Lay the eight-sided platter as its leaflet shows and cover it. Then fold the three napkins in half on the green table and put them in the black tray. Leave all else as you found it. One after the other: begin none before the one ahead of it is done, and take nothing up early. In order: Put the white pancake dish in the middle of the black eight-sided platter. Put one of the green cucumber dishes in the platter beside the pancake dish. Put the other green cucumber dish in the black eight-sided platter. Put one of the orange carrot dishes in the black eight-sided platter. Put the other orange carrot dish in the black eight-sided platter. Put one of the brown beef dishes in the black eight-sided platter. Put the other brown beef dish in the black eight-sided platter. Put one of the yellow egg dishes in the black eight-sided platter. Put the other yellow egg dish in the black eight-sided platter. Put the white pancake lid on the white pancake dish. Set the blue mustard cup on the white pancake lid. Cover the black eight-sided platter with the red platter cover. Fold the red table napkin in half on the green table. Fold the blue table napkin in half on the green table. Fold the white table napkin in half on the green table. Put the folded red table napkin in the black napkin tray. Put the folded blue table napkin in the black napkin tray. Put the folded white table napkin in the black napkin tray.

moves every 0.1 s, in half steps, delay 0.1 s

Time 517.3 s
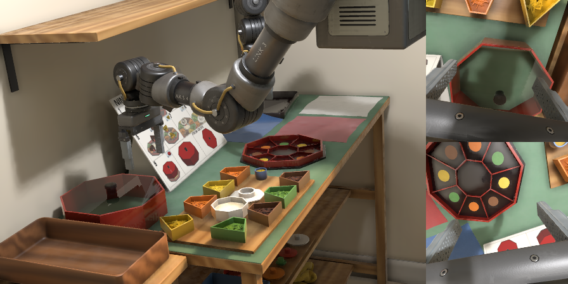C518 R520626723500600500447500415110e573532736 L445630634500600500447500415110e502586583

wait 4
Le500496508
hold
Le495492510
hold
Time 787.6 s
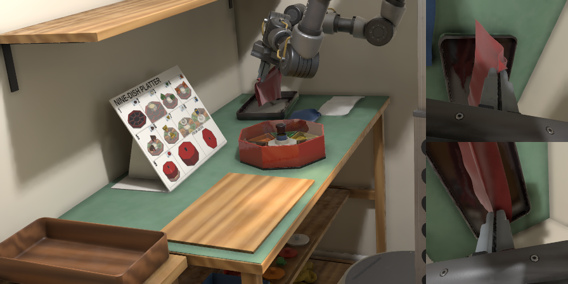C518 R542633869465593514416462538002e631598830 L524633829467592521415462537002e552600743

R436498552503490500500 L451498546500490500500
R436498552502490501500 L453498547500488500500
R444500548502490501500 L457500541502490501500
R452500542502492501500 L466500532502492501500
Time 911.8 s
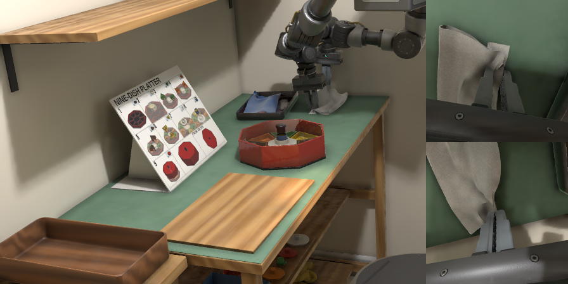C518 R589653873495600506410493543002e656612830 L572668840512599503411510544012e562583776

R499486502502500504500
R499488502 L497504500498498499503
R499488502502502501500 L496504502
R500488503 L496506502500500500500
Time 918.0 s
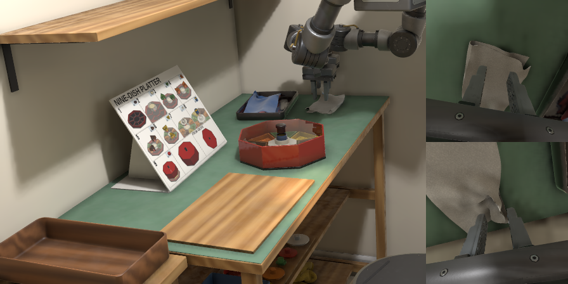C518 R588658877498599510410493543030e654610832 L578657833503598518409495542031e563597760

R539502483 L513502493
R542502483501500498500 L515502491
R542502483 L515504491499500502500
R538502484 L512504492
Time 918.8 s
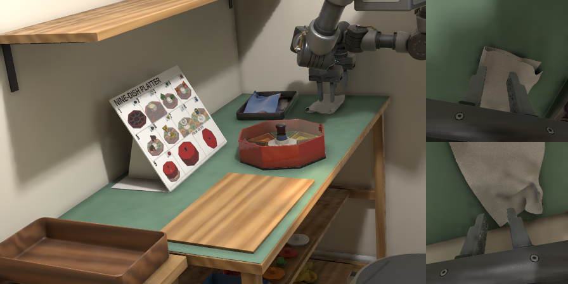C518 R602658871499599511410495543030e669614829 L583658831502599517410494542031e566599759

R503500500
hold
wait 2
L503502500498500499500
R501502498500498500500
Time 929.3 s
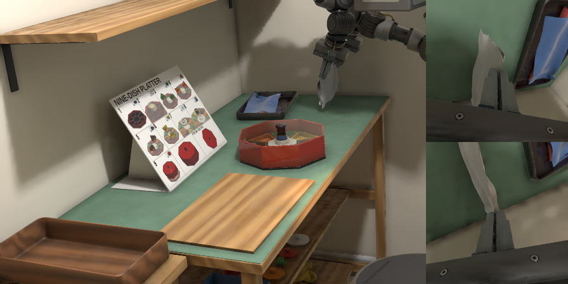C518 R598636868466591522417459538002e676616818 L580636829472590535416460535002e548545791

R488520503500500500500 L488520503496498502500
R485518506 L483518505496498502500
R481518508498500499500 L479518507496498502500
R477518510 L477518507496500502500
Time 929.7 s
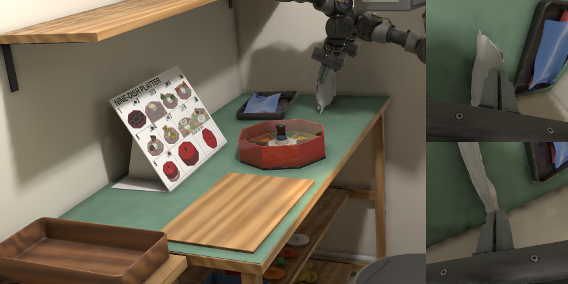C518 R596640869466591522417460538002e673616815 L578640830470590532416459535002e548547791

R475516508 L477514507496500502500
R479512507 L479512507496500502500
R485508506501500498500 L486508504
R492504504 L492506501497498500500
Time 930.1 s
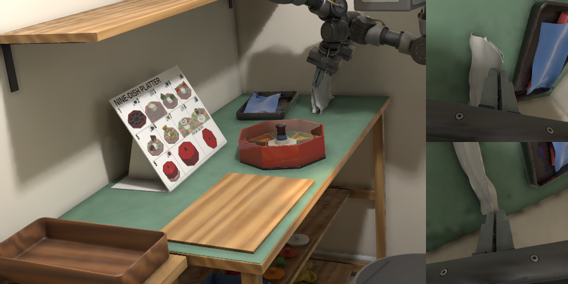C518 R591644871466592521417460539002e668616815 L573643832469590529416459536002e547549790

R496502502 L497502500
L499500502499500502500
hold
hold
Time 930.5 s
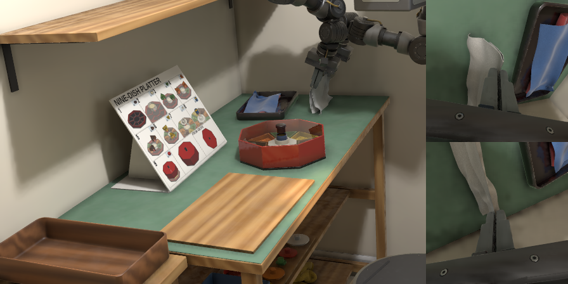C518 R590644871467592522416461539002e667615816 L572644832469591528416460536002e547549790

hold
R499502502498500499500 L497502500
R496504502 L494504501
R489506504 L489508501
R483508505498500499500 L485510503497500500500
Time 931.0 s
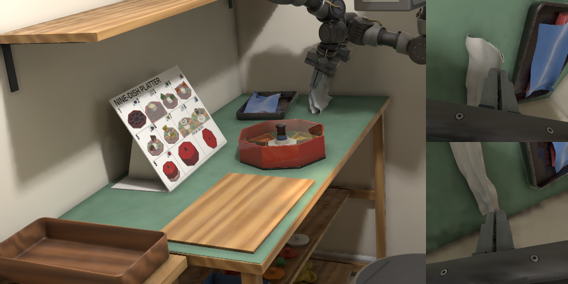C518 R590645871467592521416462539002e666615816 L571644832468590528416459537002e547549790

R479512507 L479514507496500502500
R475514508497500498500 L477514507495498503500
R475516508497498497500 L475516508496498502500e498516493
R474516510497498497500 L475516508496498502500e494522488
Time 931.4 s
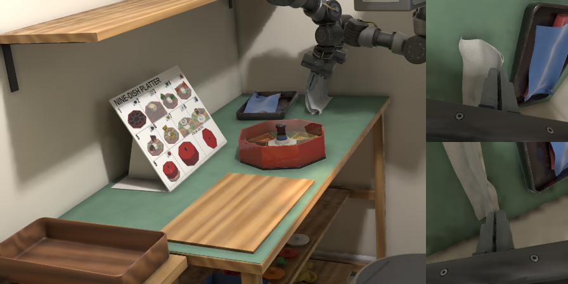C518 R585647872469593519416463539002e662615817 L567647833467591526417459537002e547550789

R475516506 L475516506496498502500
R474514507500498497500 L476514504496498502500
R477514507 L475514506496496502500
R477514507498496499500 L478514505
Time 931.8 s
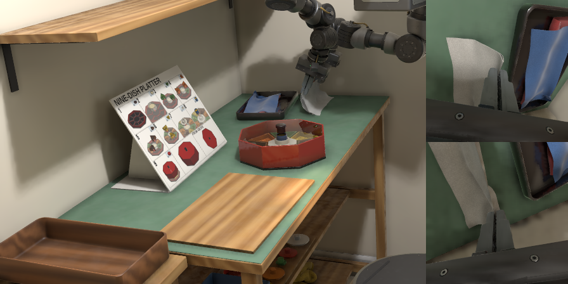C518 R581650874470594518415465539002e656613818 L563650835466591523417459537002e546553788

R478514505498498499500 L482514506499496502500
R481512505500498497500 L483512505e499514494
R486506504 L488508503e498518490
R493504502498498499500 L492504501e496514492
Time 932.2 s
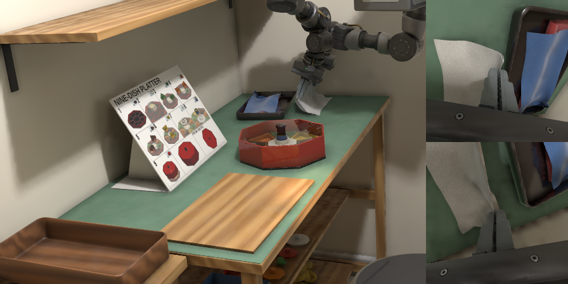C518 R576653875471594516413467537002e651612819 L558653836464591520416459536002e546555787

L496502499499498502500e499510494
Le501504498
L501500498500500500500
hold
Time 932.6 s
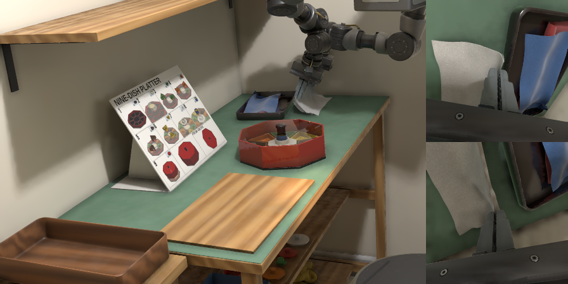C518 R575654876472595515413468537002e649612819 L557654836464591520416459535002e546558786

hold
L500500500
Le498512493
Le495536478
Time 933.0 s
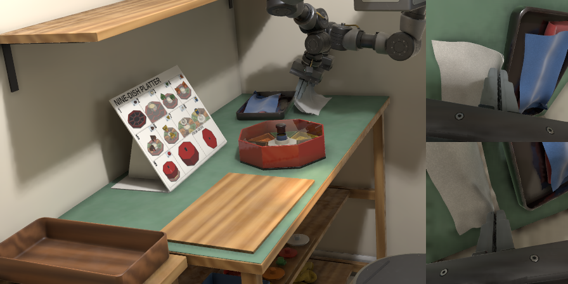C518 R575654876472595515413468537002e649612819 L557654836464591520416459535002e546557786

L500500500e493556464
Le497562459
R498500499 Le503562461
Le508562461
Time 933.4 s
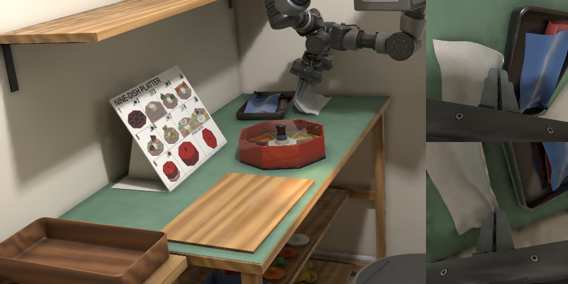C518 R575654876472595515413468537002e649612819 L557654836464591520416459535002e545567780

Le514562460
Le518558461
Le521556461
Le524554460
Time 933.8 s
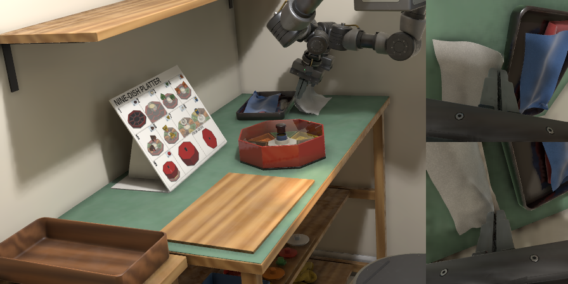C518 R575654876472595515413468537002e649612819 L557654836464591520416459536002e547579772

Le527552460
Le526548462
Le526544462
Le524538463
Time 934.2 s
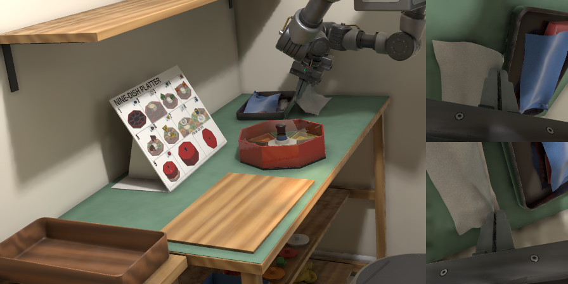C518 R575654876472595515413468537002e649612819 L557654836464591519416459535002e553589764

hold
Le506512487
hold
hold
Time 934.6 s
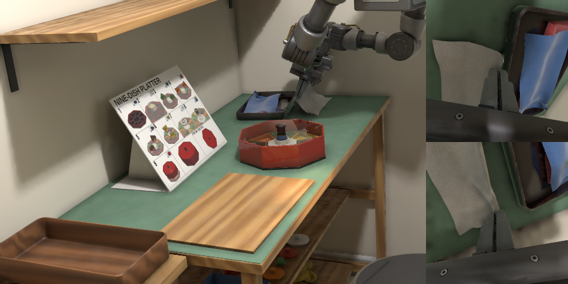C518 R575654876472595515413468537002e649612819 L557654836464591520416459535002e556595759

hold
hold
R497498500 L496498499
R492498501 L493498499498498499500
R484500500500498500500 L487500500500498497500
